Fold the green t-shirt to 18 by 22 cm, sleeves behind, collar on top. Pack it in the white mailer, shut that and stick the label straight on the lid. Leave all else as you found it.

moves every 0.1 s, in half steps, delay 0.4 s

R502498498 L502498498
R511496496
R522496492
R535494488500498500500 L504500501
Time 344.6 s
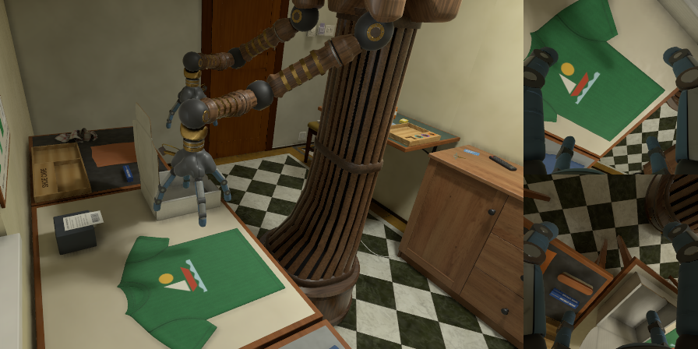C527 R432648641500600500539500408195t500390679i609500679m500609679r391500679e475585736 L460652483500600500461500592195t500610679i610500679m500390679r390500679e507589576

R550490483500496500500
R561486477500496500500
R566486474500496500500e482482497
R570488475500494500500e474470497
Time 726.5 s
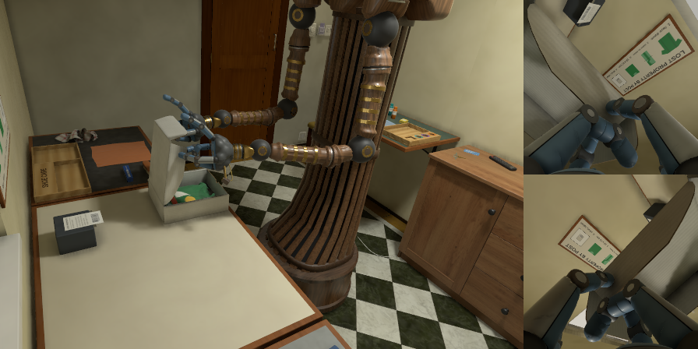C527 R417636579427503432568500427000t500494676i474500614m500512680r360500661e548636694 L443636532403504475525500403000t500503673i474500613m500487681r361500661e612633573

R519510510 L516510511
R519510510 L516510511
R519512510 L516510511
R519512510 L516510511
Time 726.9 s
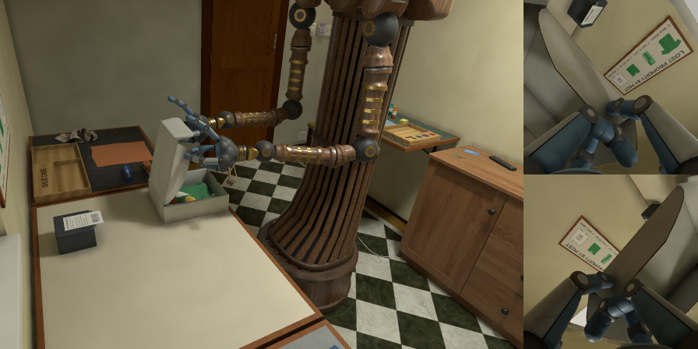C527 R420638581426503433567500426000t500496676i474500614m500512680r360500661e554636694 L446638534403504475525500403000t500502673i474500613m500487681r361500661e616634576

R519512510 L516512511
R517512509 L516512511
R517512507 L517512509
R517514507 L515512509
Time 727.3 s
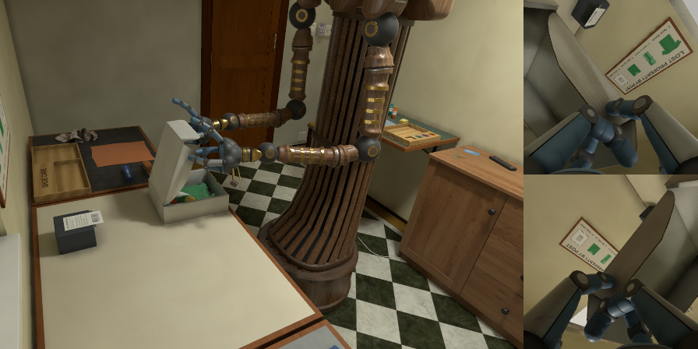C527 R424640583426503433567500426000t500496676i474500614m500512680r360500661e558636695 L450641536403504475525500403000t500502673i474500613m499487681r361500661e619634578

R515514507 L515512509
R513512507 L513512509
R509510506 L509510508
R507508503 L507506507
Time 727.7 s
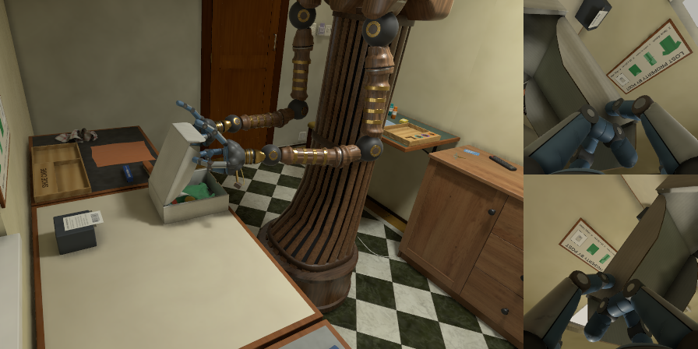C527 R427643585426503433567500426000t500496675i474500614m500513680r360500661e560636698 L453643537403504475525500403000t500502672i474500613m499487681r361500661e623634579

R506506501 L505504505
hold
hold
hold
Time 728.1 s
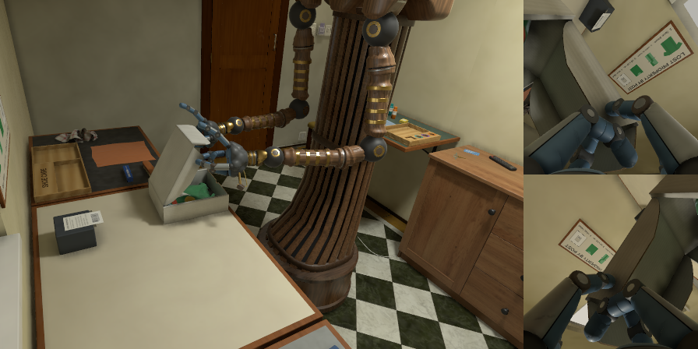C527 R430645586426503433567500426000t500496675i474500614m500513680r360500661e562636700 L455645538403504475525500403000t500501672i474500613m499487681r361500661e625633577

R502504500500498500500 L503502505e502498488
R506506503 L505506505e505496487
R509510504 L507510507e506496489
R511512506500498500500 L511512508t500506505m502508496e510496490
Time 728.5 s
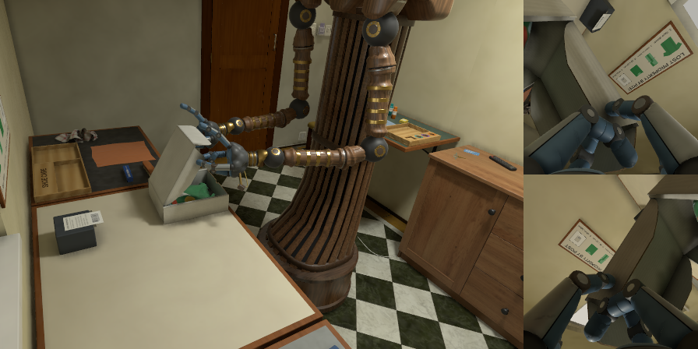C527 R430645586426503433567500426000t500496675i474500614m500513680r360500661e562636700 L456645538403504475525500403000t500501672i474500613m499487681r361500661e625633577

R513516507500496498500 L515516509t500507506m503510495e512496488
R515518507498496498500 L515518509500502500500t500508507m504511494e513494486
R515518507 L513518509m504512493e511494486
R513518507500498500500 L512516510498502500500t500497498m503511494e508496489
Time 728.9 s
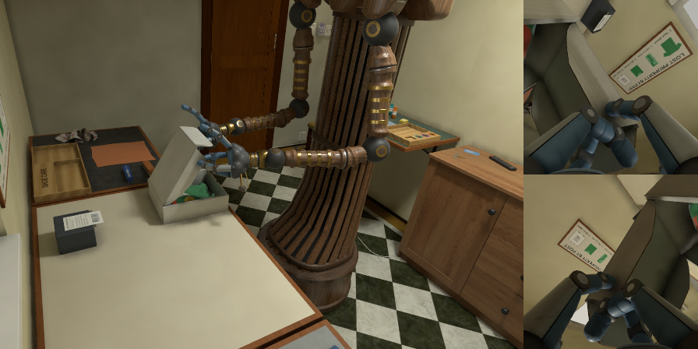C527 R432647587426503432568501426000t500496675i474500614m500513680r360500661e561636703 L457647540403504475525500403000t500502673i474500613m499486681r361500661e627632574

R511516506500496502500 L512516510498502502500m501510494e507494483
R511516506 L512516510500502502500e508490469
R513518507498498502500 L512516510500502502500
R513518507498498502500 L513518509500504502500
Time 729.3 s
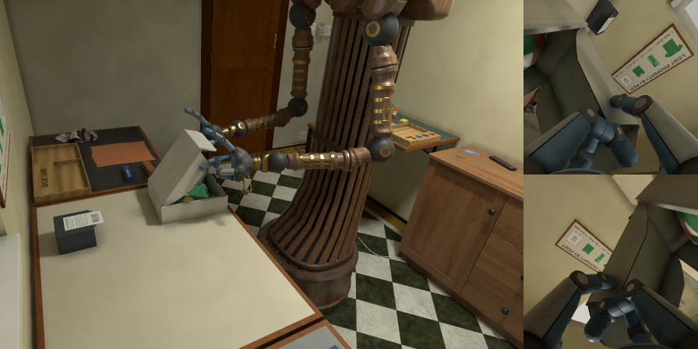C527 R434651588428503431569500428000t500496675i474500614m500513680r360500661e560636709 L460651541403504476524500403000t500512680i474500613m502492678r361500661e630631571

R513518507498498502500 L513518509t500491495m497500499e502480447
R513520507498498502500 L513518509500502502500t500488493m495499499e497480451
R513520507 L512520510500502502500t500486492m493499499e494482454
R513522507498496500500 L513520509500504502500t500485491m493502497e495486464
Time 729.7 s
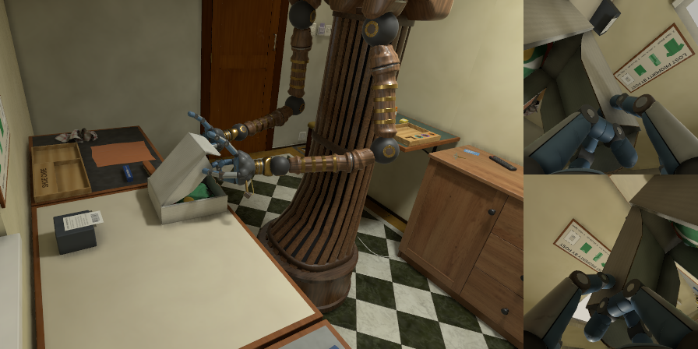C527 R437655590429502430570500429000t500496675i474500614m500513680r360500661e556636715 L463655543403502478522500403000t500512680i474500613m502492678r361500661e632628563

R511520506 L511520508t500486491m496508495e495490475
R511520504500498500500 L511522508500502500500t500490493m500512494e494492478
R511522506500498500500 L510522510500504500500e495492483
R511522504 L511522508
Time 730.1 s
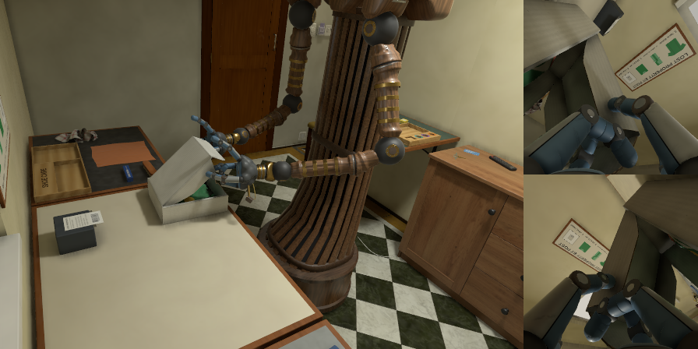C527 R440660591430500428572500430000t500496675i474500614m500513680r360500661e553635720 L466660544402500479521500402000t500505676i474500613m496486680r361500661e632624553

R509522504500498500500 L509522506
R509520504 L507520505
R507516503 L507516505
R506512503 L505512505t500503501m506508496
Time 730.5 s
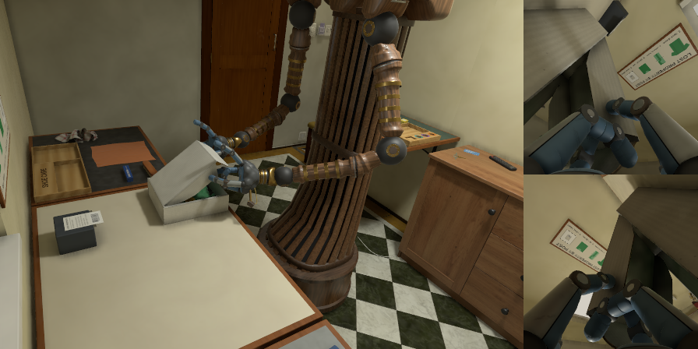C527 R442665593431500427573500431000t500497675i474500614m500513680r360500661e551635723 L468665545402500481519500402000t500503675i474500613m496486680r361500661e631622549

R504506501 L503508505t500503500m509510495
R504502501 Lt500504500m509510495
Lt500501499m509510495
Lt500495496m507510495
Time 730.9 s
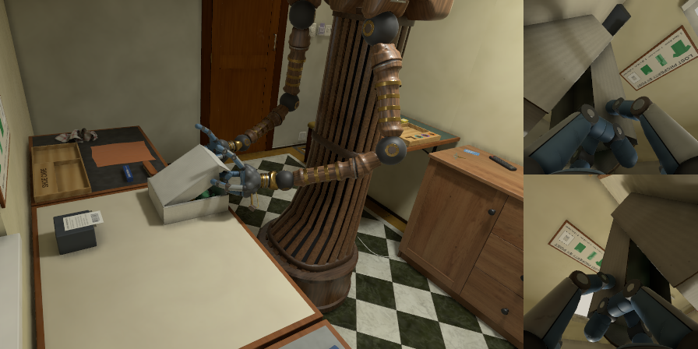C527 R443669593432500427573500432000t500497675i474500614m500513681r360500661e550635723 L469669546402500481519500402000t500503675i474500613m496486680r361500661e631622548

Lt500488492m504511494
hold
hold
Lt500496500m495503498
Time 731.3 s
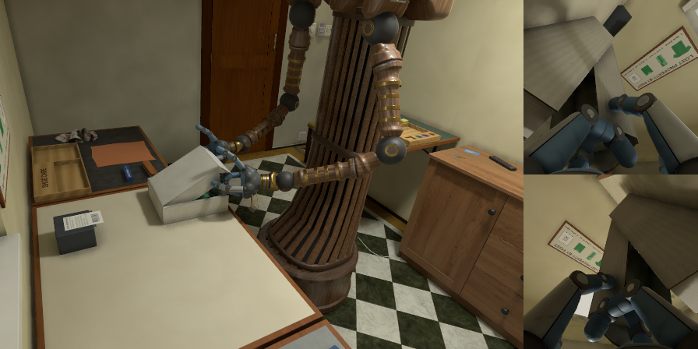C527 R443669593432500427573500432000t500497675i474500614m500513681r360500661e550635723 L469669546402500481519500402000t500509676i474500613m503490678r361500661e630622548

Lt500492499m492505497
Re500508500 Lt500493499m491507495e501510504
Lt500489496m491511493
Re504514501 Lt500487493m495513493e504514503
R500496500e504516499 L499496504t500490493m499513493e506516503
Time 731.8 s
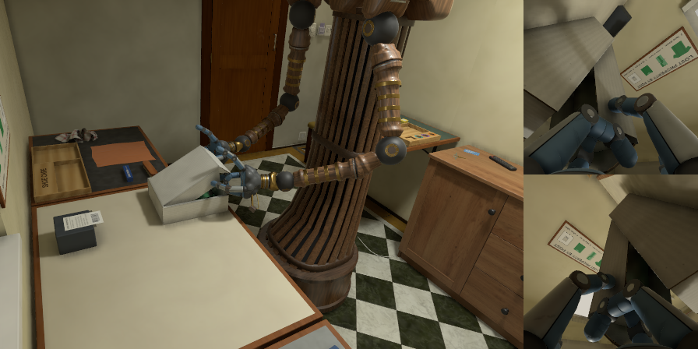C527 R443669593432500427573500432000t500497675i474500614m500513681r360500661e550635723 L469670546402500481519500402000t500507677i474500613m501488679r361500661e631622548

Re506518499 Le506518503
Re506518499 Le506518503
Re506520499 Le507520503
Re508522500 Le509524506
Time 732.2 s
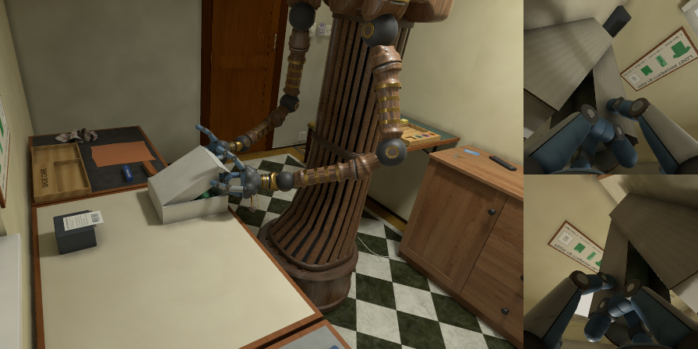C527 R443669593432500427573500432000t500497675i474500614m500513681r360500661e551637724 L469670546402500481519500402000t500504677i474500613m496487680r361500661e632625549

Re509524498 Le509526506
Re511526498 Le509526506
Re511528496 Le509528508
Re513528494 Le510530510
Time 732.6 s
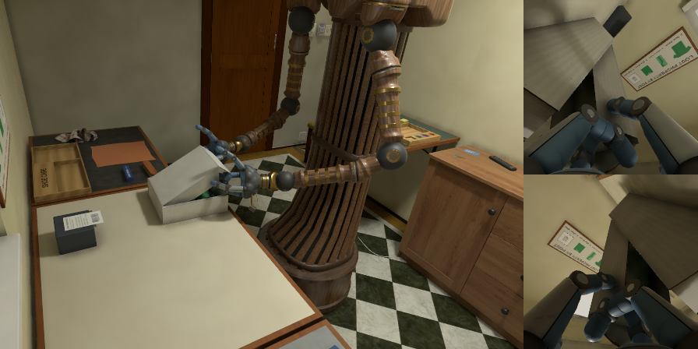C527 R443669593432500427573500432000t500497675i474500614m500513681r360500661e553642724 L469669546402500481519500402000t500505677i474500613m496487680r361500661e634629550

Re514530492 Le510532512
Re516530493 Le510534514
Re516532491 Le509536516
Re516532489 Le509536518
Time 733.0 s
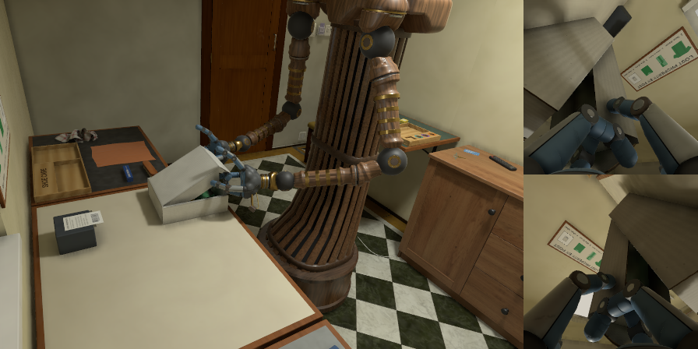C527 R443669593432500427573500432000t500497675i474500614m500513681r360500661e556647724 L469669546402500481519500402000t500505677i474500613m496488680r361500661e637636552

Re517532487 Le508538520
Re519532487 Le506538522
Re519532485 Le506538522
R502498500e517532485 Le504538519
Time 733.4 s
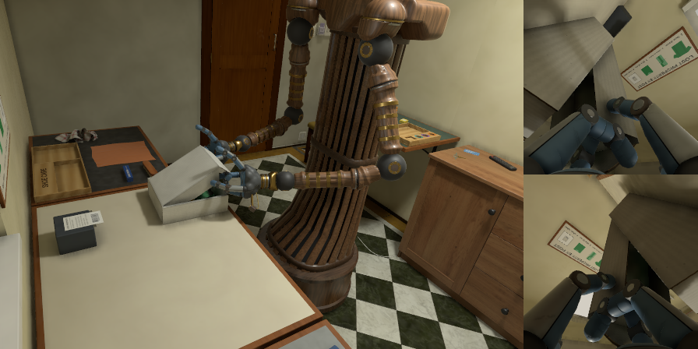C527 R443669593432500427573500432000t500497675i474500614m500513681r360500661e560654722 L469670546402500481519500402000t500505676i474500613m496488680r361500661e639644556

Re517530485 Le504534513
Re515528485 Le502528498
Re513528484 Le501522484
Re513528484 Le501518476
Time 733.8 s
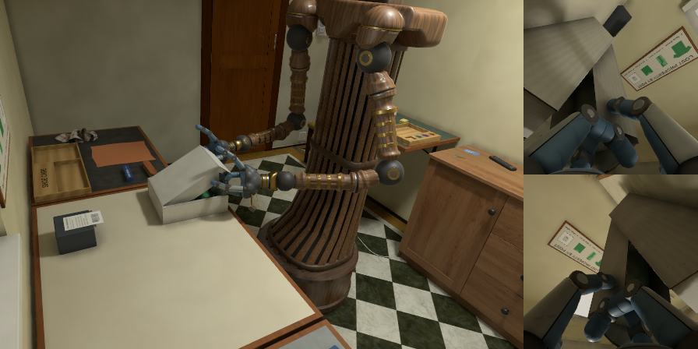C527 R443669593432500427573500432000t500497675i474500614m500513681r360500661e564661719 L469669546402500481519500402000t500505676i474500613m496488680r361500661e641652561

Re511526486 Le499514471
Re509524487 Le499512471
Re506522489 Le499510473
Re504520491 Le498510477
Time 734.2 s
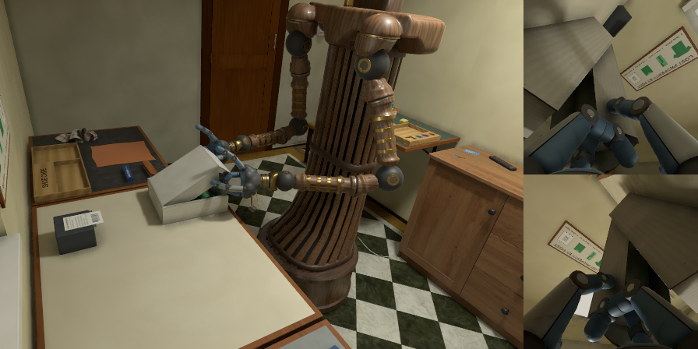C527 R443669593432500427573500432000t500497675i474500614m500513681r360500661e567668716 L469669546402500481519500402000t500505676i474500613m496488680r361500661e642657558

Re503518493 Le497510481
Re503516493 Le497508483
Re503514493 Le497508485
hold
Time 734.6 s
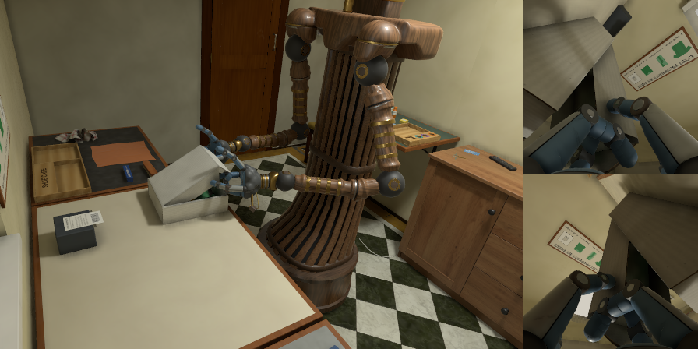C527 R443669593432500427573500432000t500497675i474500614m500513681r360500661e569672714 L469669546402500481519500402000t500505676i474500613m496488680r361500661e642659552

Re501510496 L500500502e498506491
R500500502 Le498506491
R500502502
hold
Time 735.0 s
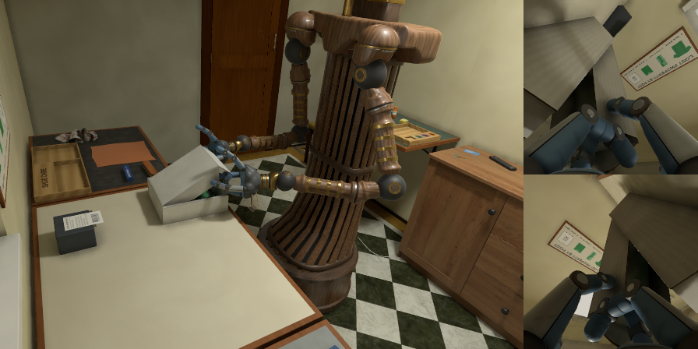C527 R443669593432500427573500432000t500497675i474500614m500513681r360500661e570675713 L469669546402500481519500402000t500505676i474500613m496488680r361500661e642661549

hold
Lt500510502m500494501
Lt500510503
Lt500510503
Lt500510502m500494500
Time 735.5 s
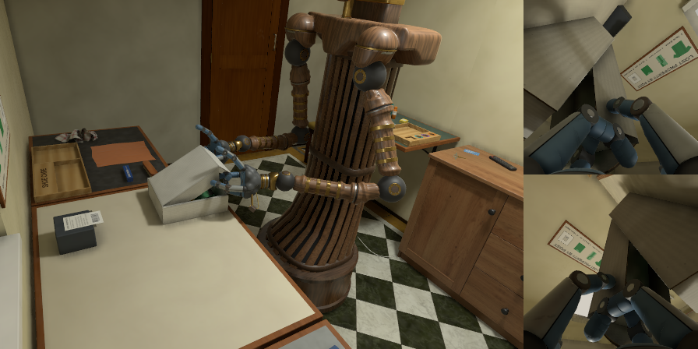C527 R443669593432500427573500432000t500497675i474500614m500513681r360500661e570676712 L469669546402500481519500402000t500505676i474500613m496487680r361500661e641661548

R502500502 Lt500511502m500494501
Lt500511501m500494500
Lt500511501m500495500
Lt500510501m501496500
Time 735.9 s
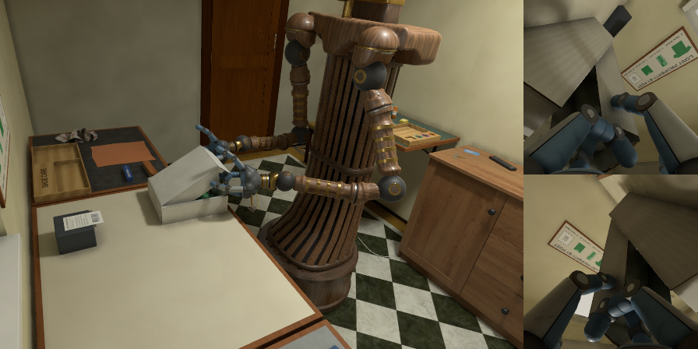C527 R443669593432500427573500432000t500497675i474500614m500513681r360500661e570676712 L469670546402500481519500402013t500515679i474500613m496482681r361500661e641661548

Lt500501498m503496499
Lt500495497
Lt500493496m503498499
Lt500496498
